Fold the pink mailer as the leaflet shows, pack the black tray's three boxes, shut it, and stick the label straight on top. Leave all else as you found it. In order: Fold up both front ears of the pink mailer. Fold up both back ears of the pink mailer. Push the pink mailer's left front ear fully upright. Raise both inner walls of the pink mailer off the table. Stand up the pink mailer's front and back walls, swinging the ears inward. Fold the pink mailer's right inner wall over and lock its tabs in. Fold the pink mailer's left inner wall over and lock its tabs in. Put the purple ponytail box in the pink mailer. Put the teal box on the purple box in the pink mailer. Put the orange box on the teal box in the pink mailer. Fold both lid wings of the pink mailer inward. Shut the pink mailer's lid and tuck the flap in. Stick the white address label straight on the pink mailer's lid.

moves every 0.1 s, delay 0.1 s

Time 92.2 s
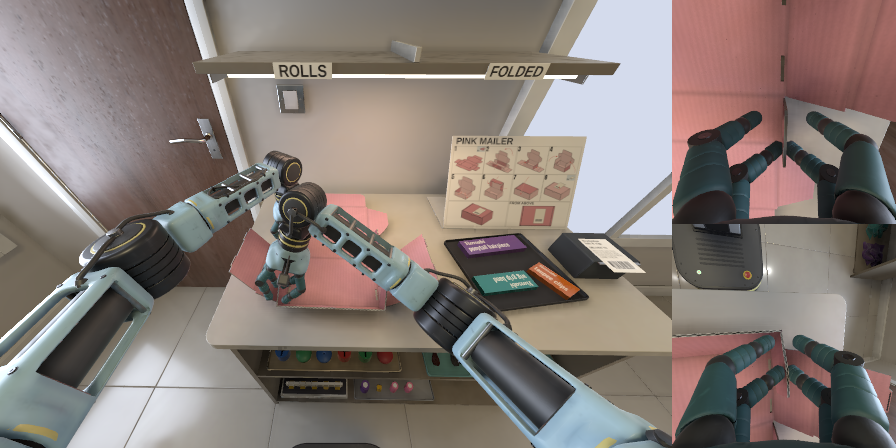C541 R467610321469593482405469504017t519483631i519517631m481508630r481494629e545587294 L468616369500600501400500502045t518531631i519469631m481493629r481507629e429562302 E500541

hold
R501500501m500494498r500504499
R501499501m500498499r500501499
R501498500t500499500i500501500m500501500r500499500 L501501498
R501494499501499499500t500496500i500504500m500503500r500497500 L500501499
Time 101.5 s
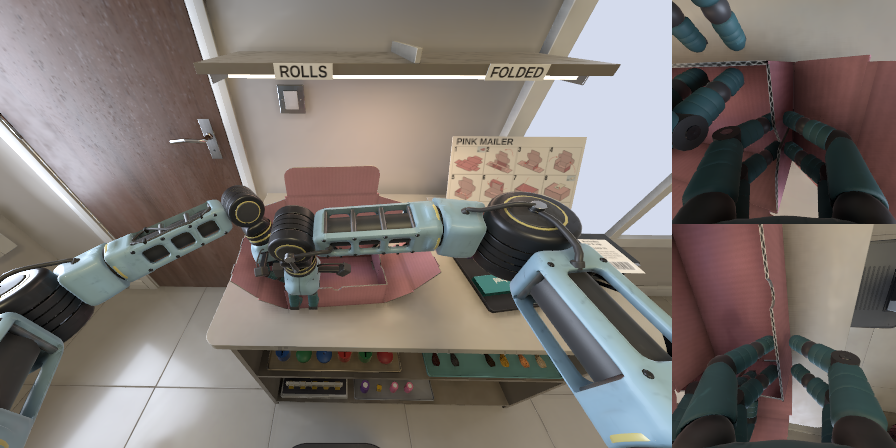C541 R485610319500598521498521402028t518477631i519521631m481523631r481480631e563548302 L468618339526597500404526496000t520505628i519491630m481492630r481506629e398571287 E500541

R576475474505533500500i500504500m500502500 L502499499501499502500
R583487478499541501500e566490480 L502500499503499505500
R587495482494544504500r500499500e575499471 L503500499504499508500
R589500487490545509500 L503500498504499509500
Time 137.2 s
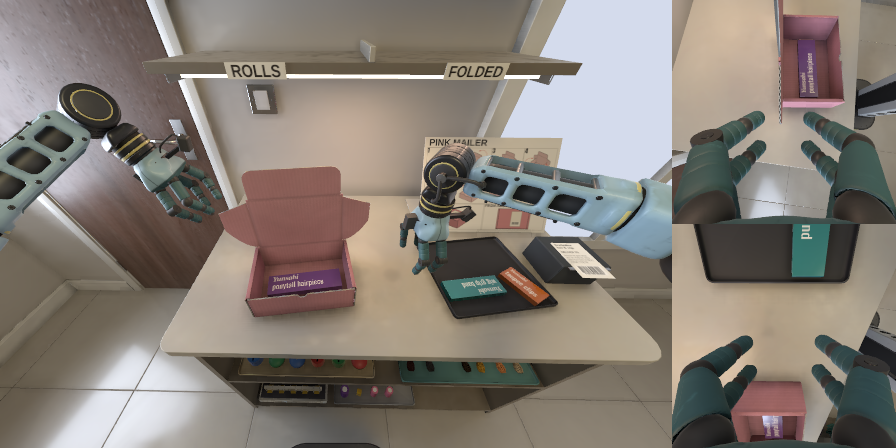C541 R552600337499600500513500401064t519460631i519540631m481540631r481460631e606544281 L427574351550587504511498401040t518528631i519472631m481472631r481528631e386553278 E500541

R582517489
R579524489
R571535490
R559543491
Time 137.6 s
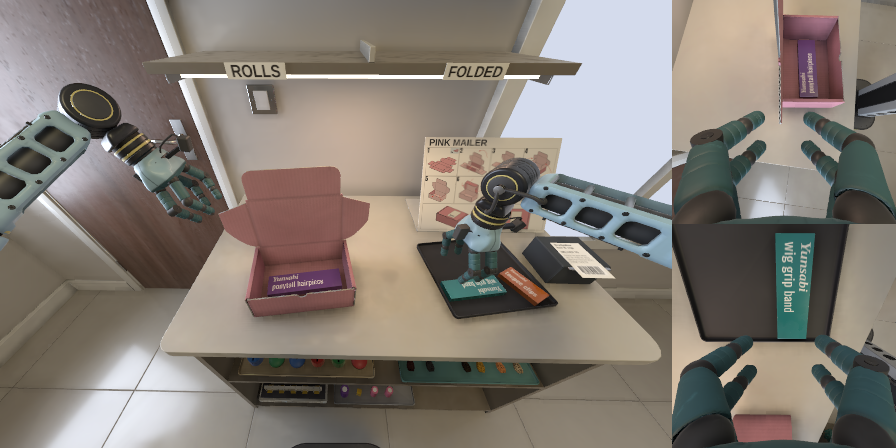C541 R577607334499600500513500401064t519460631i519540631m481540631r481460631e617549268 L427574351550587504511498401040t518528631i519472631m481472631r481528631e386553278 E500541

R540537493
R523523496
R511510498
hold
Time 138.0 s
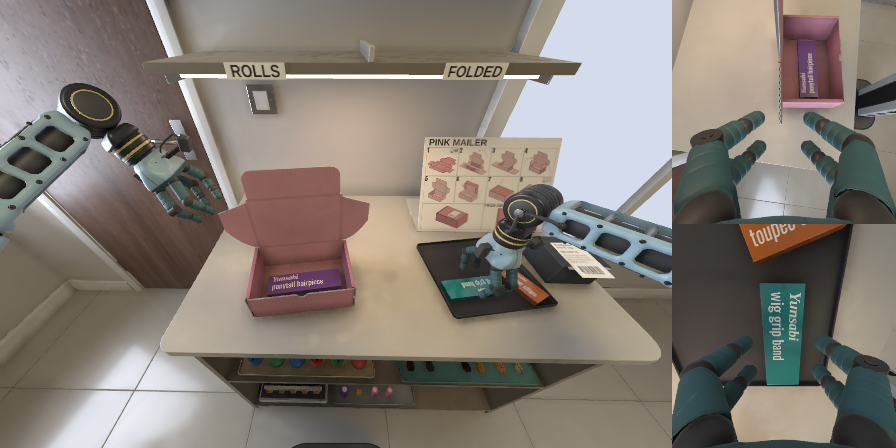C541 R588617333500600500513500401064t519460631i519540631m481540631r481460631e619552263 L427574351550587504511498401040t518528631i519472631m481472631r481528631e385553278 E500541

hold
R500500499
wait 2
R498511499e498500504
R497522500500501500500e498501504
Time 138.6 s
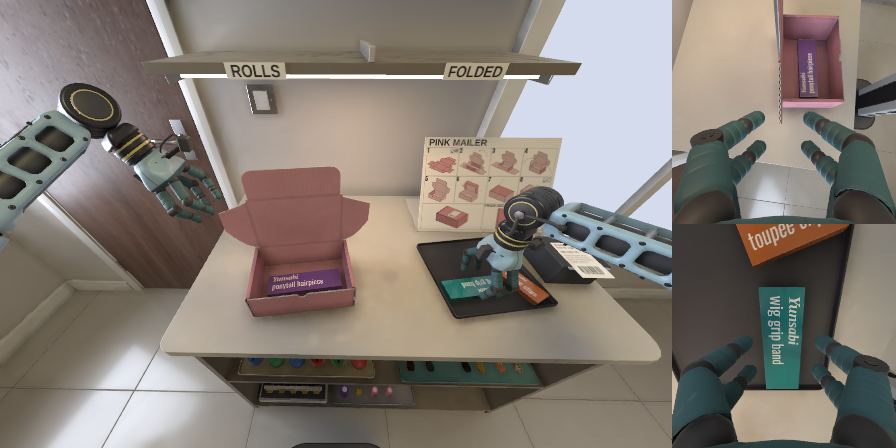C541 R588618333500600500513500401064t519460631i519540631m481540631r481460631e619552263 L427574351550587504511498401040t518528631i519472631m481472631r481528631e386553278 E500541

R498526500
R499523499
R500514499
hold
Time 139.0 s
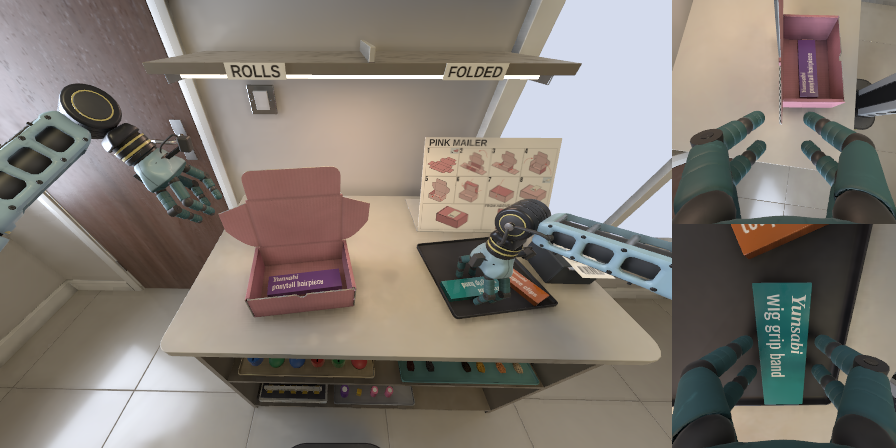C541 R588626333500600499513499401064t519460631i519540631m481540631r481460631e619553265 L427574351550587504511498401040t518528631i519472631m481472631r481528631e386553278 E500541

hold
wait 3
Rt500506500i500494500m500494500r500506500
Rt500512500i500488500m500488500r500512500
Rt500512500i500488500m500488500r500512500
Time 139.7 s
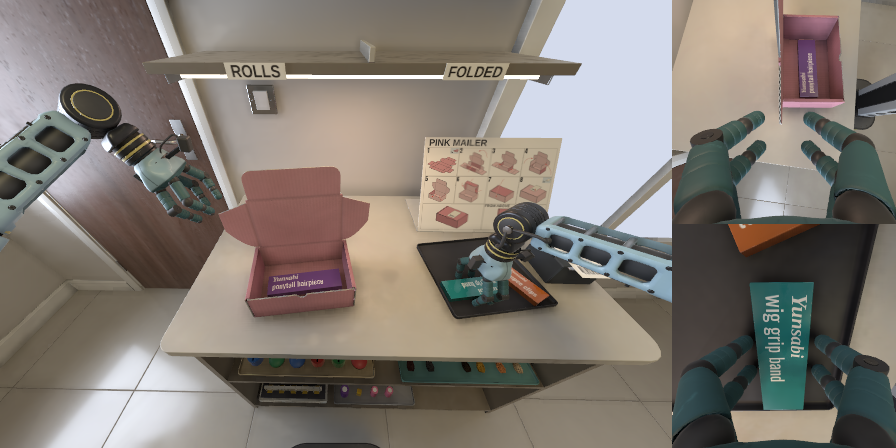C541 R588626333500600500512500401058t519463631i519538631m481537631r481463631e619554265 L427574351550587504511498401040t518528631i519472631m481472631r481528631e386553278 E500541

Rt500505499i500493499m500493499
R500500499t500508498i500486497m500486497r500513497
Rt500512497i500479495m500480495r500520495
hold
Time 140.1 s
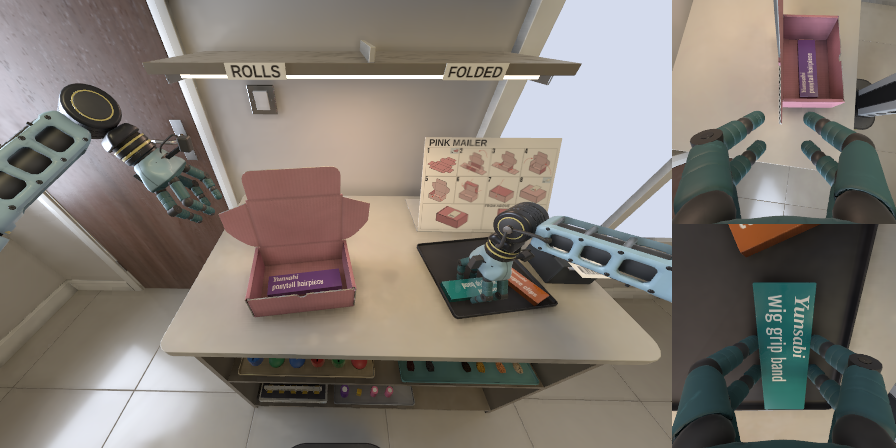C541 R588626333500600500512500401045t519469630i519531631m481531631r481469631e619554265 L427574351550587504511498401040t518528631i519472631m481472631r481528631e386553278 E500541

hold
R500499499i500481496
R500493499
R500483499
R497461500
R491442500
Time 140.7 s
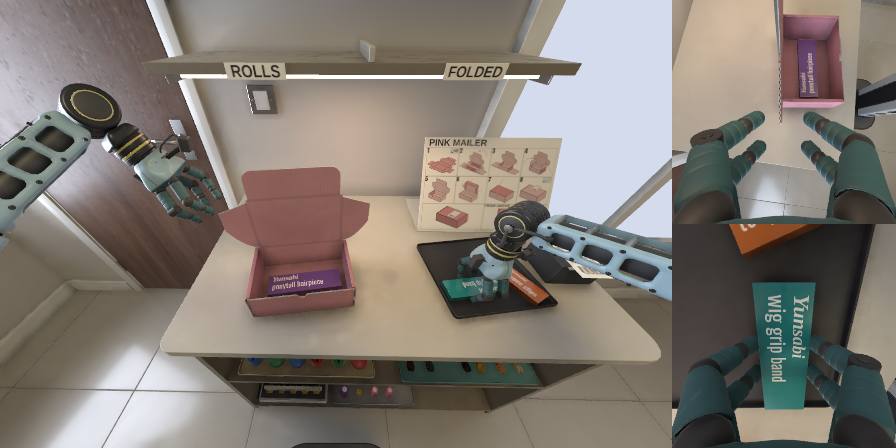C541 R587623333500600500512500401045t519469630i519531631m481531631r481469631e619553264 L427574351550587504511498401040t518528631i519472631m481472631r481528631e385553278 E500541

R473436503
R453443506500500500500
R435458510e476479536
R424471511
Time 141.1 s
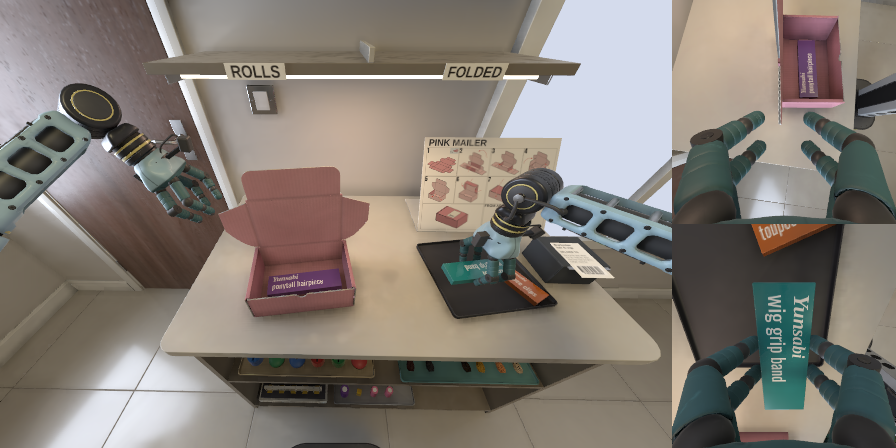C541 R578605335500600500512500401045t519469630i519531631m481531631r481469631e615547270 L427574351550587504511498401040t518528631i519472631m481472631r481528631e385553278 E500541

R418481511
R416487509
R415491507
R415493505
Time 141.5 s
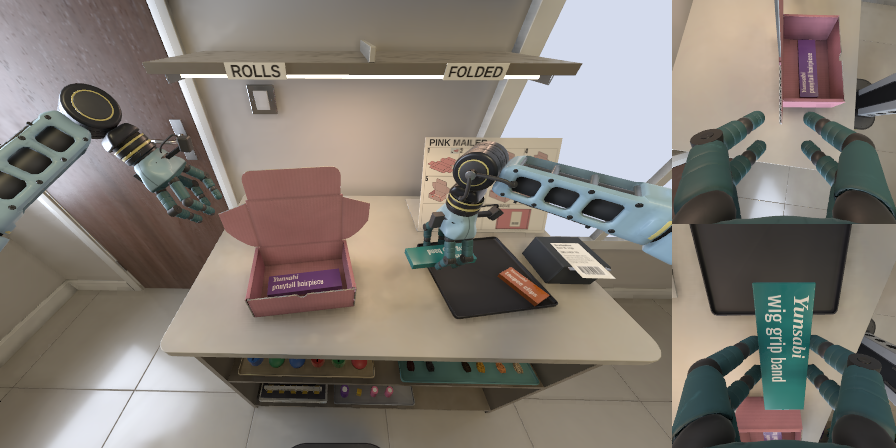C541 R552598338501600500512500401045t519469630i519531631m481531631r481469631e603542284 L427574351550587504511498401040t518528631i519472631m481472631r481528631e386553278 E500541

R414496502e444492537
R414498500501499501500e440493533
R414500497e436495529
R414502495e434498524
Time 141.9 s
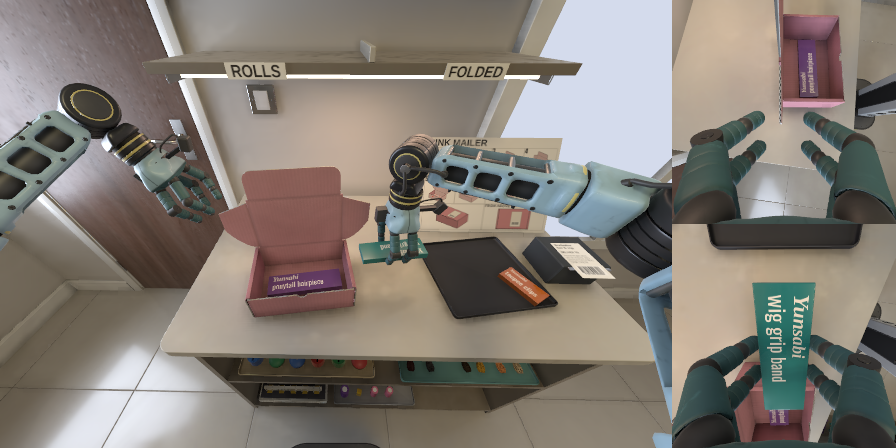C541 R525597340501600500513500401045t519469630i519531631m481531631r481469631e584540296 L427574351550587504511498401040t518528631i519472631m481472631r481528631e386553278 E500541

R414503493
R415504492
R417504492
R423504492
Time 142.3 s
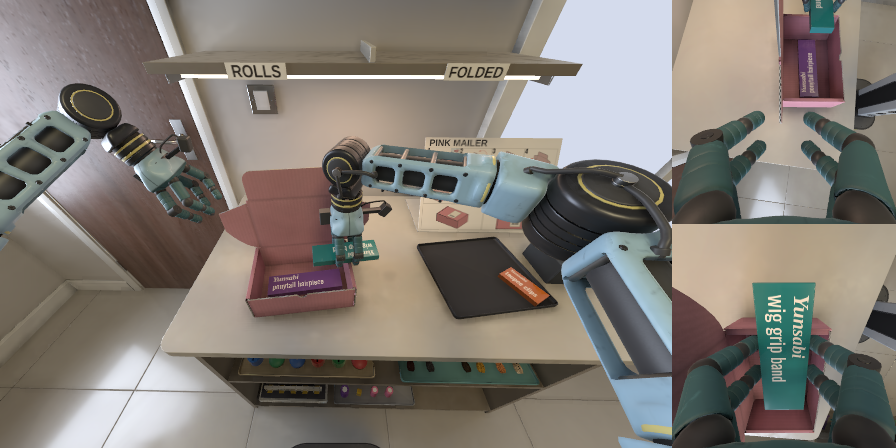C541 R497598338501600500513500401045t519469630i519531631m481531631r481469631e561540301 L427574351550587504511498401040t518528631i519472631m481472631r481528631e386553278 E500541

R444503493
R466502495
hold
hold
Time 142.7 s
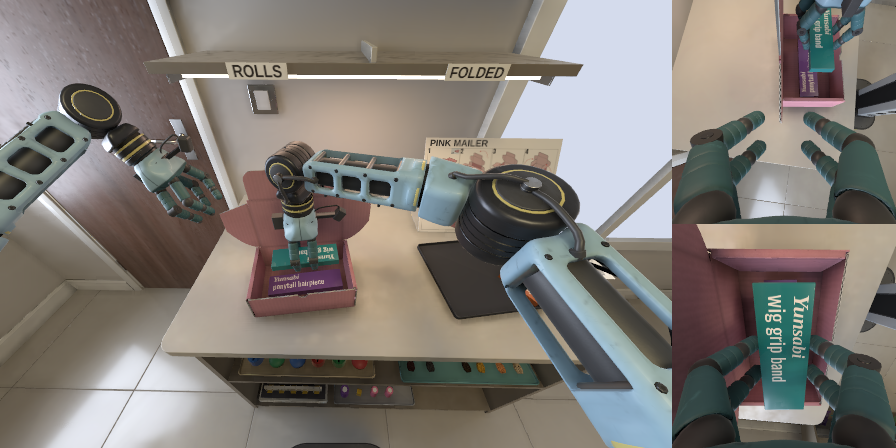C541 R479599336501600500513500401045t519469630i519531631m481531631r481469631e547542301 L427574351550587504511498401040t518528631i519472631m481472631r481528631e386553278 E500541

hold
hold
hold
hold
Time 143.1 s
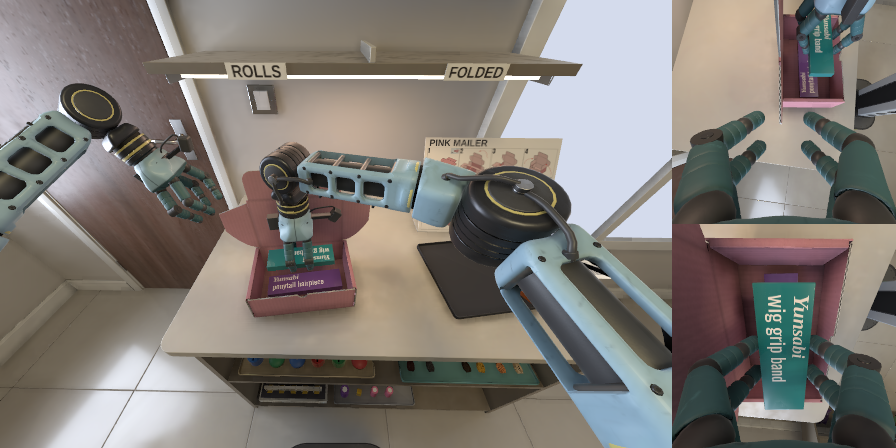C541 R478599336500600500513500401045t519469630i519531631m481531631r481469631e547542301 L427574351550587504511498401040t518528631i519472631m481472631r481528631e386553278 E500541

hold
R502499499
hold
R502499499
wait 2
R501520500
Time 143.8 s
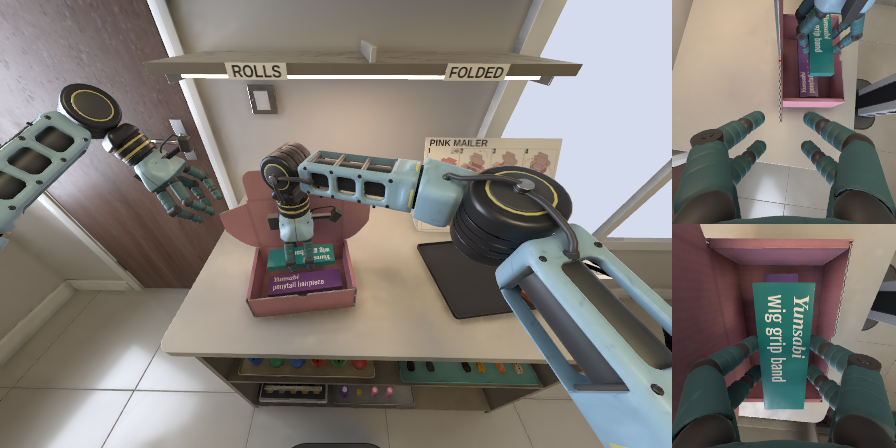C541 R479599337500600500513500401045t519469630i519531631m481531631r481469631e547542301 L427574351550587504511498401040t518528631i519472631m481472631r481528631e386553278 E500541

R500540501
R500556501
R500559501
R501547500
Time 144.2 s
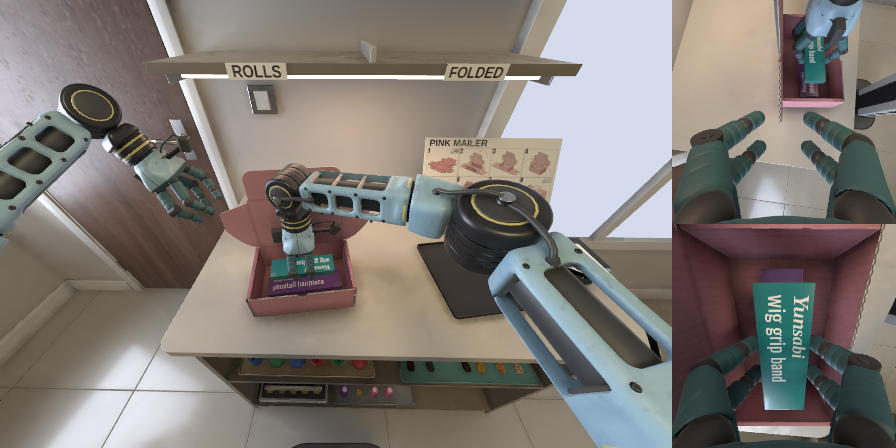C541 R478614337500600500513500401045t519469630i519531631m481531631r481469631e546549302 L427574351550587504511498401040t518528631i519472631m481472631r481528631e386553278 E500541

R501530499
R501514498
hold
hold
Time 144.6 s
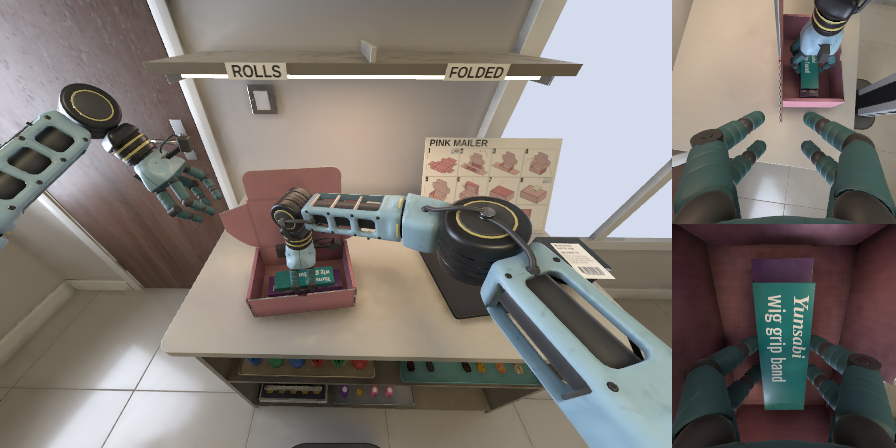C541 R478622337500600500513500401045t519469630i519531631m481531631r481469631e545553302 L427574351550587504511498401040t518528631i519472631m481472631r481528631e386553278 E500541

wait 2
Rt500506499i500490498m500491498r500510498
R502498499t500501500i500501500m500501500r500501500
R502497499t500498500i500502500m500502500r500498500
R501496499t500496500i500504500m500504500r500496500
R501490499t500496500i500503500m500503500r500496500
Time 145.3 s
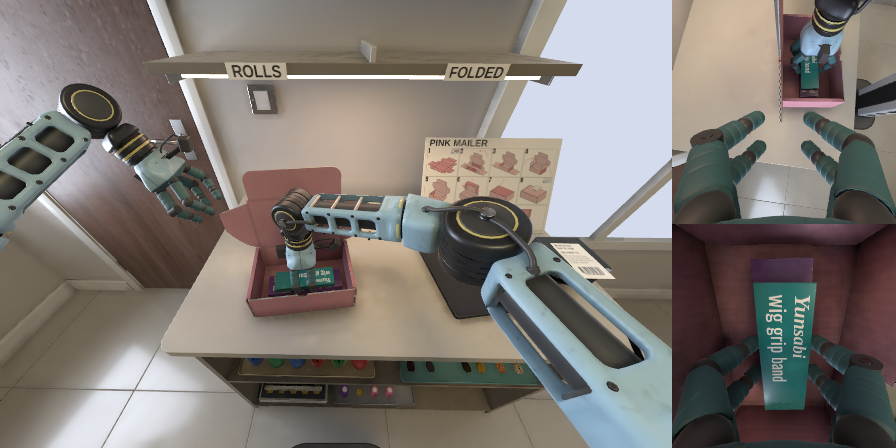C541 R479622337500600500513500401050t519468630i519534631m481534631r481467631e546553302 L427574351550587504511498401040t518528631i519472631m481472631r481528631e386553278 E500541

R501481499t500497500
R503461498m500502500r500497500
R508443497t500498500i500501500
R526439498
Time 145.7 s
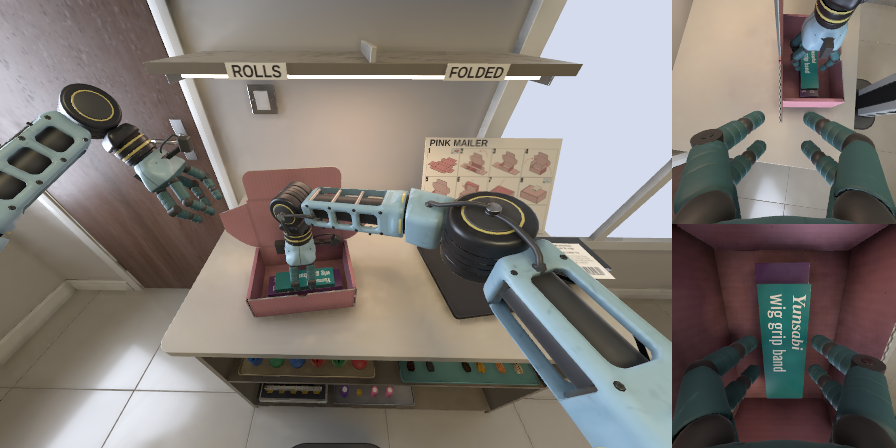C541 R479614337500600501513501401056t519464630i519536631m481536631r481464631e547547302 L427574351550587504511498401040t518528631i519472631m481472631r481528631e386553278 E500541

R547448500t500499501i500501500
R566467502
R578482504499501500500
R583494504499503500500
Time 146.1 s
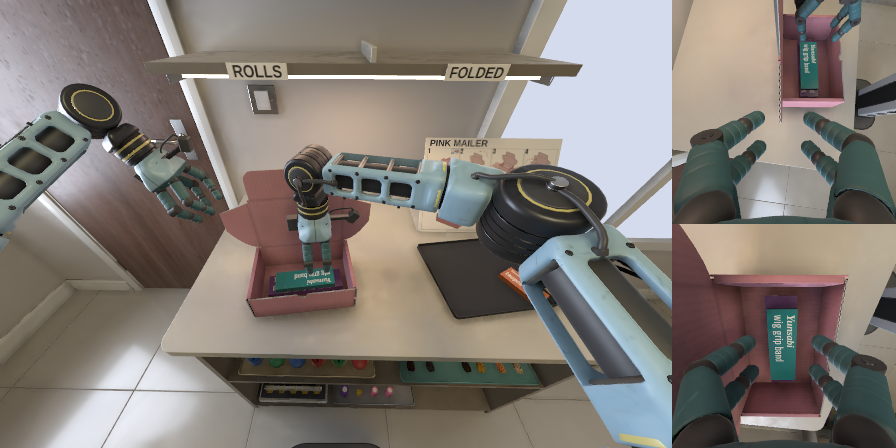C541 R493598338500600501513501401058t519463631i519537631m481537631r481463631e565540301 L427574351550587504511498401040t518528631i519472631m481472631r481528631e386553278 E500541

R585500503499506500500
R585503501499511499500e564500479
R585504500499516499500e561501474
R585504498499520499500e557502470
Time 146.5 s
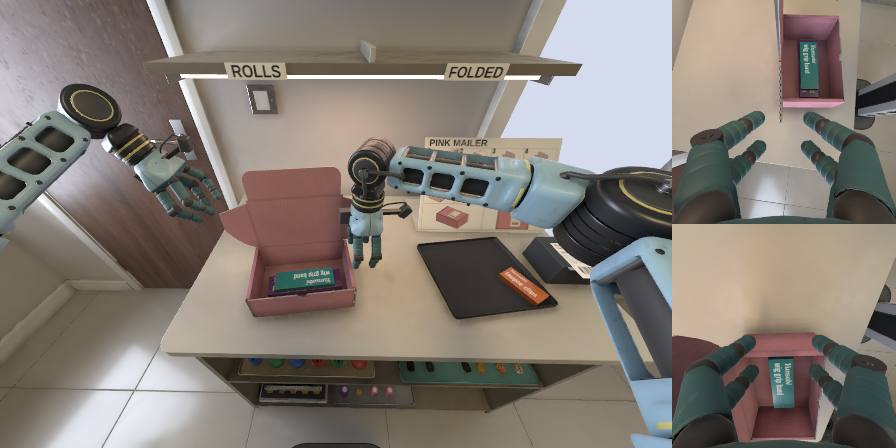C541 R520598339499600501505501400058t519463631i519537631m481537631r481463631e587540295 L427574351550587504511498401040t518528631i519472631m481472631r481528631e386553278 E500541

R585505498499524499500
R585506497499527499500
R585506496499530500500
R585506495499532500500
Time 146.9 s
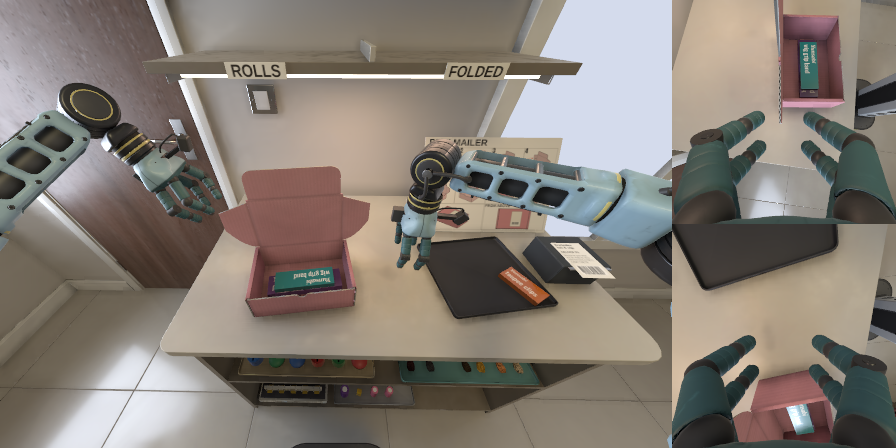C541 R547599339500600501479500402058t519463631i519537631m481537631r481463631e604542283 L427574351550587504511498401040t518528631i519472631m481472631r481528631e386553278 E500541

R585507495500534499500
R585508495500535499500
R585509494500535499500e526509464
R585510494499535499500
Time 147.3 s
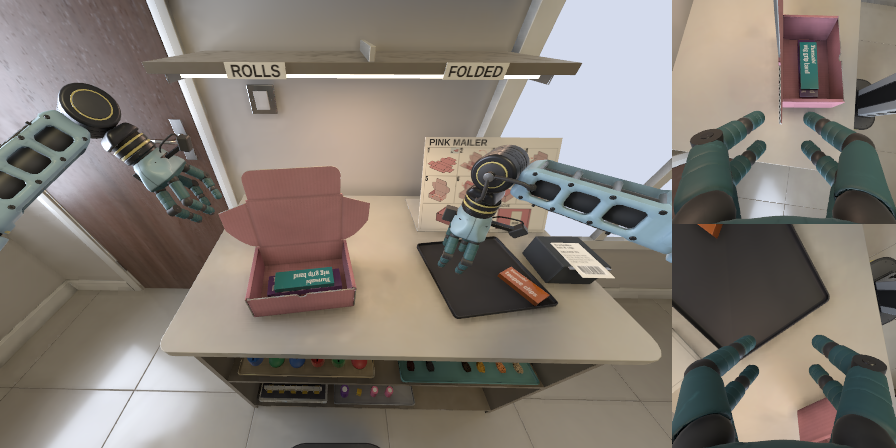C541 R574601338499600501444500417058t519463631i519537631m481537631r481463631e615546270 L427574351550587504511498401040t518528631i519472631m481472631r481528631e386553278 E500541

R584512494499533499500
R583516494500531499500
R581522495500527499500
R574532495500520499500
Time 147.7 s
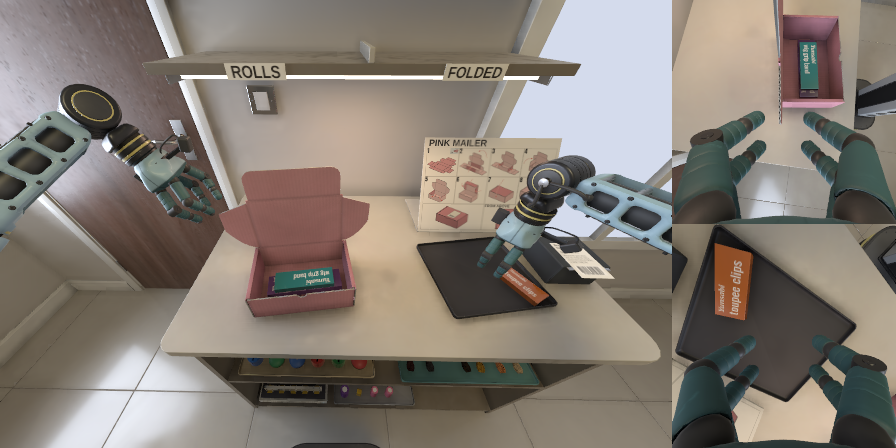C541 R600605336499600500419499442058t519463631i519537631m481537631r481463631e620549261 L427574351550587504511498401040t518528631i519472631m481472631r481528631e385553278 E500541

R565538495500512499500
R546533495
R528521497
R513510498
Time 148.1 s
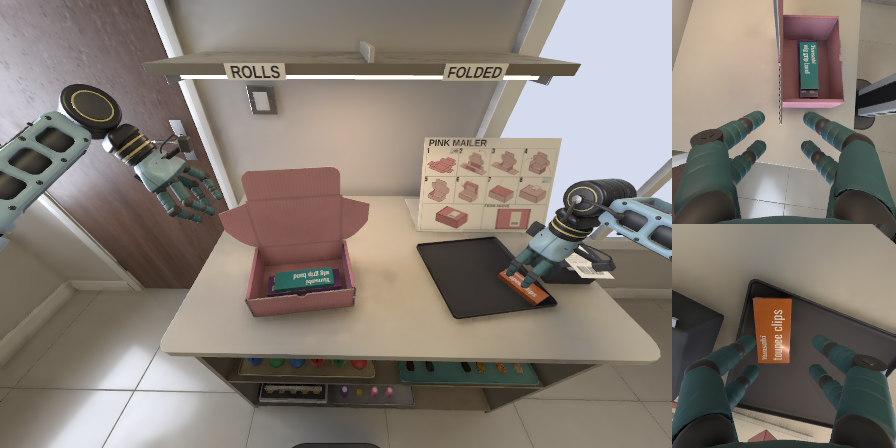C541 R619616335499600500411499454058t519463631i519537631m481537631r481463631e621553258 L427574351550587504511498401040t518528631i519472631m481472631r481528631e385553278 E500541

hold
hold
hold
hold
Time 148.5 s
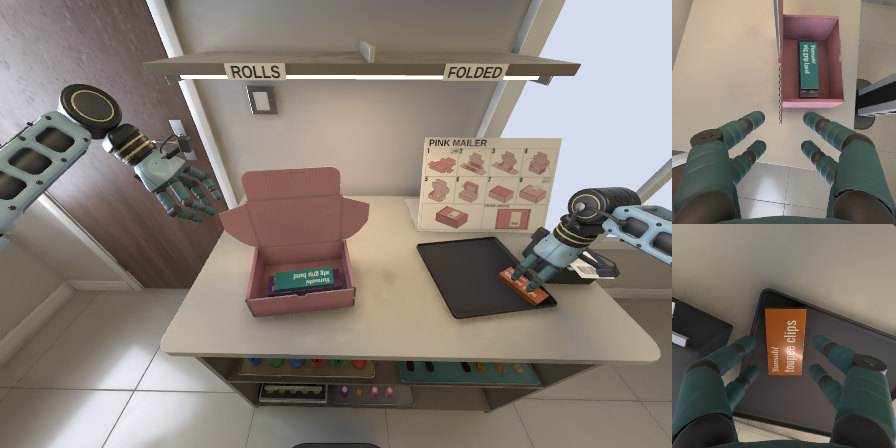C541 R622618335500600500411500454058t519463631i519537631m481537631r481463631e621553258 L427574351550587504511498401040t518528631i519472631m481472631r481528631e385553278 E500541

hold
hold
R499499499
R498499499
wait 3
R498508498500501500500
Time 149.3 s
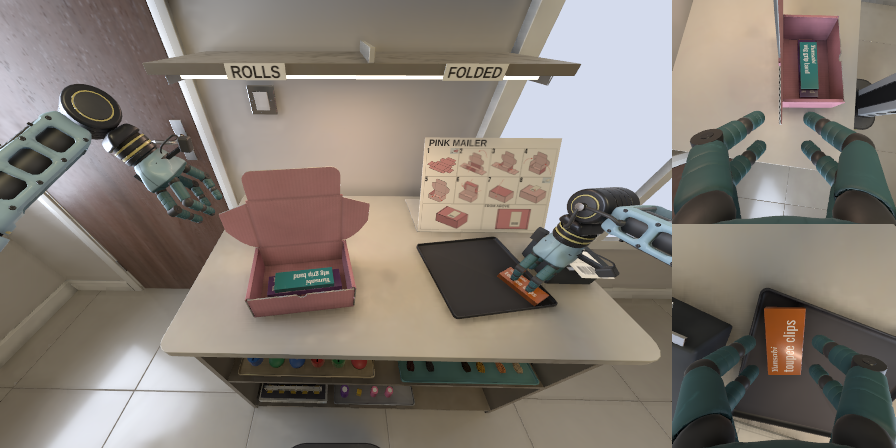C541 R621618335500600500411500454058t519463631i519537631m481537631r481463631e621553258 L427574351550587504511498401040t518528631i519472631m481472631r481528631e385553278 E500541

R497516497
R497519497
R498516498500501500500
R497509498
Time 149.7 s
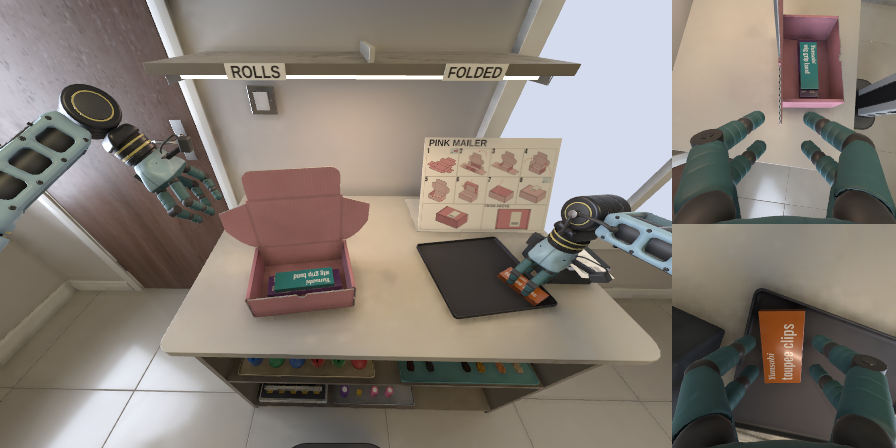C541 R621623335500600500411500455058t519463631i519537631m481537631r481463631e621554259 L427574351550587504511498401040t518528631i519472631m481472631r481528631e385553278 E500541

R495504497
R493501495
R493500495
R496502497
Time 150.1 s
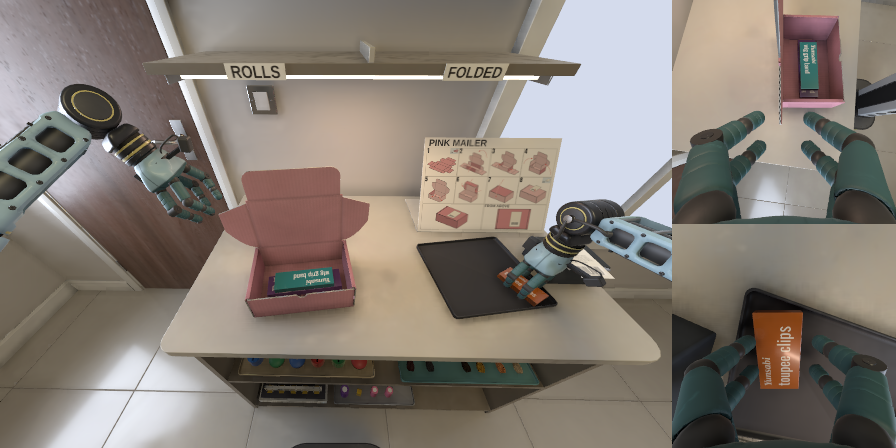C541 R619624334500600500410500456058t519463631i519537631m481537631r481463631e621554258 L427574351550587504511498401040t518528631i519472631m481472631r481528631e385553278 E500541

R500504499
R501506500
R501507500
hold
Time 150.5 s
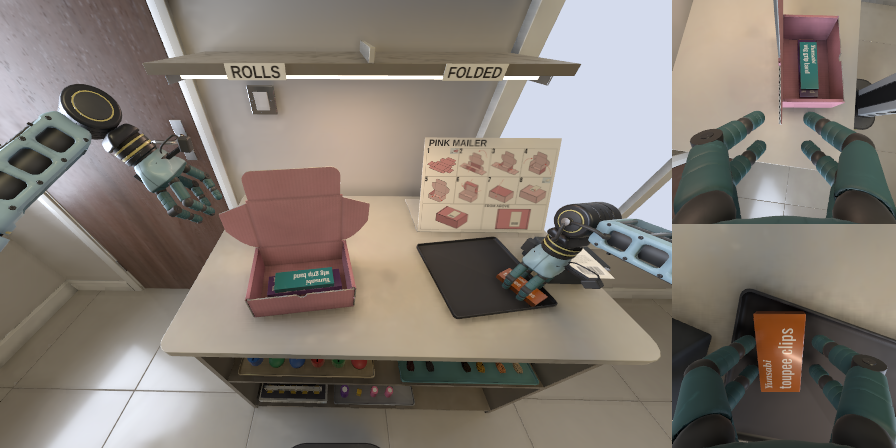C541 R619626334500600500410500456058t519463631i519537631m481537631r481462631e621555258 L427574351550587504511498401040t518528631i519472631m481472631r481528631e385553278 E500541

hold
hold
hold
Rt500511500i500489500m500489500r500512500
Rt500504500i500494500m500494500r500506500
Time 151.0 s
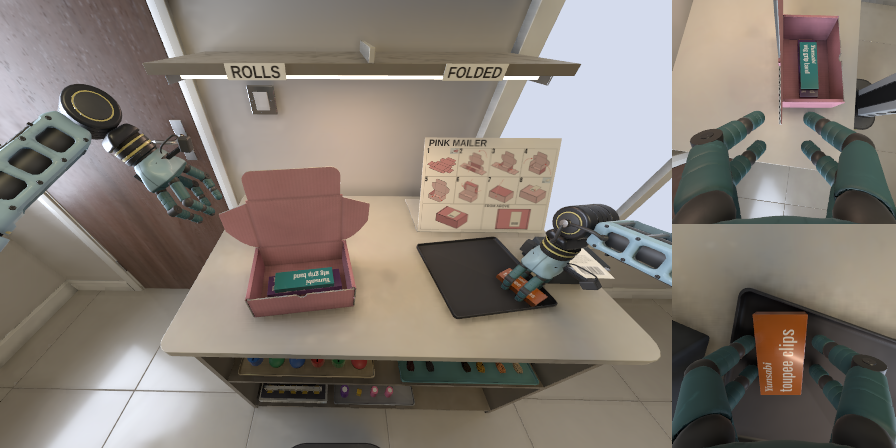C541 R619626334500600500410500456054t519465631i519535631m481535631r481464631e621555258 L427574351550587504511498401040t518528631i519472631m481472631r481528631e385553278 E500541

Rt500508498i500487498m500487498r500513498
Rt500513497i500481496m500481496r500519496
Rt500513497i500480495m500480495r500520495
hold
R500496499
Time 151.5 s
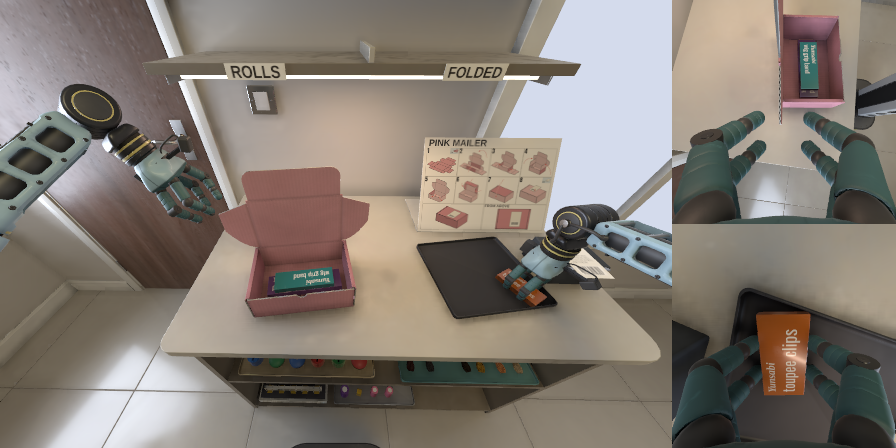C541 R619626334500600500410500456044t519470630i519530631m481530631r481470631e621555258 L427574351550587504511498401040t518528631i519472631m481472631r481528631e385553278 E500541

R500489499
R498473499
R495452500500498500500e500488498
R483442501500493500500e499486501
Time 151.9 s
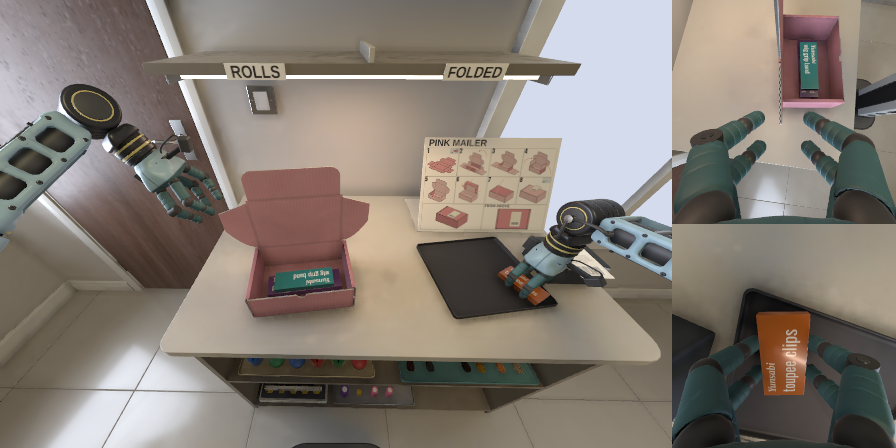C541 R619620334500600500411500455044t519470630i519530631m481530631r481470631e622553257 L427574351550587504511498401040t518528631i519472631m481472631r481528631e385553278 E500541

R464444502500485500500e497485506
R445456504499477500500e494487512
R432468505499471500500e491488519
R425478505499468500500e487489527
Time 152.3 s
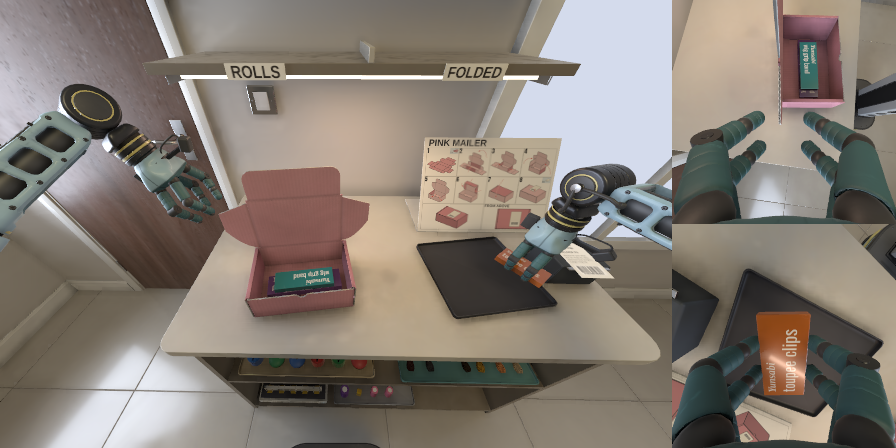C541 R604604335500600500422500437044t519470630i519530631m481530631r481470631e620549260 L427574351550587504511498401040t518528631i519472631m481472631r481528631e385553278 E500541

R422484505500467500500e484487530
R420488505500467500500
R420491505500467501500
R419493505500467501500
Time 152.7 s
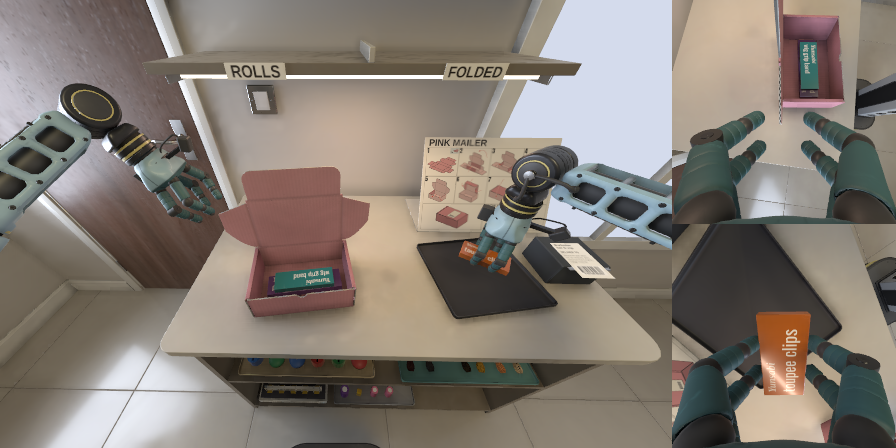C541 R579599337501600500450501414043t519470630i519530631m481530631r481470631e615545270 L427574351550587504511498401040t518528631i519472631m481472631r481528631e386553278 E500541

R420494504500468501500
R419495503500470501500
R419496502500472501500
R419497502500475501500e455491538
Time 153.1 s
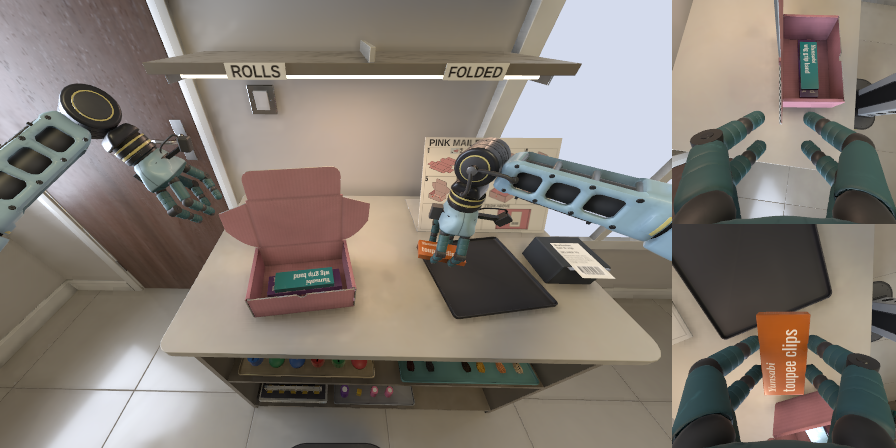C541 R554597339501600500482500402043t519470630i519530631m481530631r481470631e605542282 L427574351550587504511498401040t518528631i519472631m481472631r481528631e386553278 E500541

R419498501500478501500
R419498499500481501500
R419499498500484501500
R419501496500488501500
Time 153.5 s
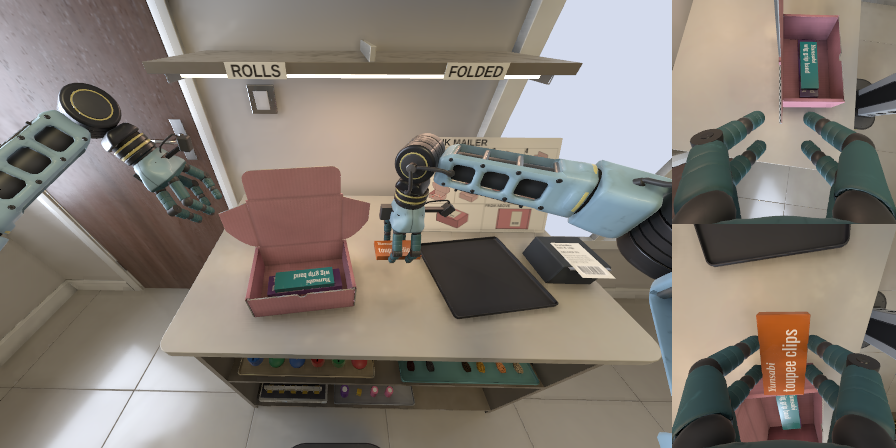C541 R528597340501600500505500400043t519470630i519530631m481530631r481470631e588539293 L427574351550587504511498401040t518528631i519472631m481472631r481528631e386553278 E500541

R419502495500492501500
R420503494500495501500
R420504492
R421504492
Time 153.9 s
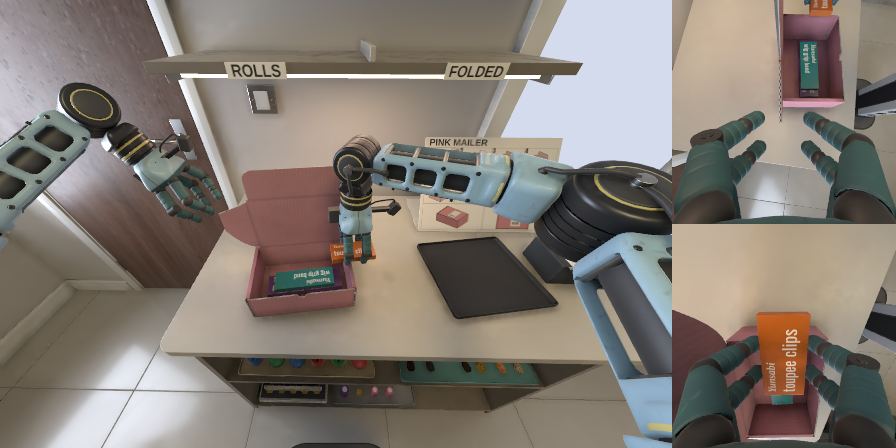C541 R502597339501600499512499401043t519470630i519530631m481530631r481470631e568540300 L427574351550587504511498401040t518528631i519472631m481472631r481528631e386553278 E500541

R423503492501499502500
R437503493
R458502494
R478501496
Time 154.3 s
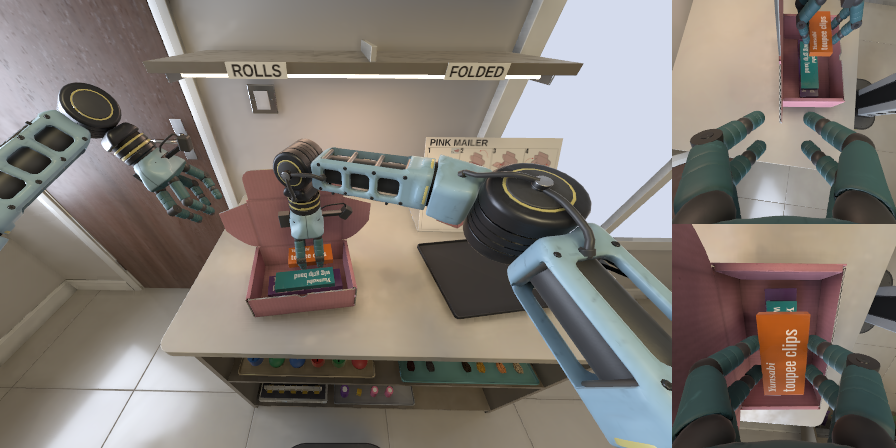C541 R481598337501600499513499401043t519470630i519530631m481530631r481470631e549542301 L427574351550587504511498401040t518528631i519472631m481472631r481528631e386553278 E500541

hold
R498500499
hold
hold
